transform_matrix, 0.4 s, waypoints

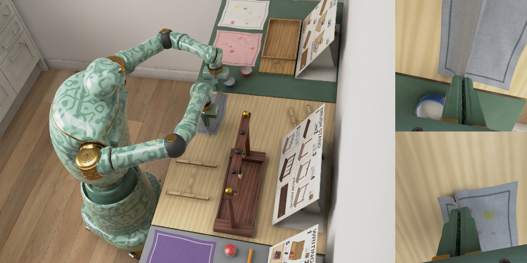R 516 95 69, 2 0 -100, -98 19 -1, 2. L 560 306 68, 2 0 -100, -98 19 -2, 2. Base. Camera 724 -1119 1627, -13 60 -79, 99 6 -12
right matrix: -0.195 -0.981 0.015 0.516 -0.981 0.195 0.001 0.095 -0.004 -0.015 -1.000 0.069; gripper: 0.002
left matrix: -0.186 -0.982 0.018 0.560 -0.983 0.186 -0.001 0.306 -0.003 -0.018 -1.000 0.068; gripper: 0.002
base: 0.000 0.000 0.000

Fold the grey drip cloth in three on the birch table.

right matrix: -0.190 -0.982 0.004 0.460 -0.982 0.190 0.000 0.106 -0.001 -0.003 -1.000 0.059; gripper: 0.000
left matrix: -0.185 -0.983 0.004 0.504 -0.983 0.185 -0.003 0.318 0.002 -0.004 -1.000 0.059; gripper: 0.000
